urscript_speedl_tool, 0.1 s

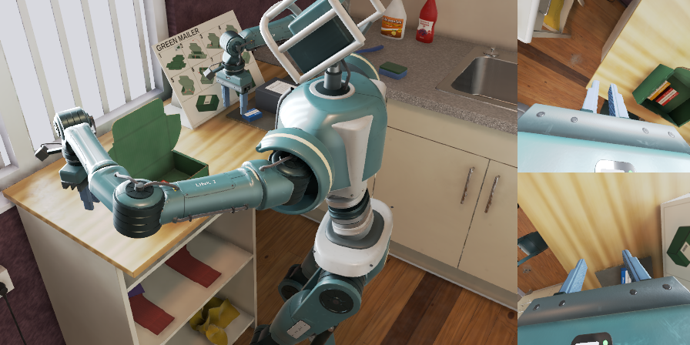R -83 808 1474, 0 100 0, -73 0 68, 65. L -395 772 959, 0 100 0, 28 0 96, 18. Base. Camera 1832, -1 59 81, 100 1 0

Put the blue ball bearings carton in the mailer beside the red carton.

speedl(in_tool([-0.268, 0.112, 0.014, 0.00, -0.03, 0.28]), a=5) # right
rq_move(104) # right
speedl(in_tool([0.000, 0.000, 0.000, 0.00, 0.00, 0.00]), a=5) # left
rq_move(212) # left
set_base([0.000, 0.000, 0.00])
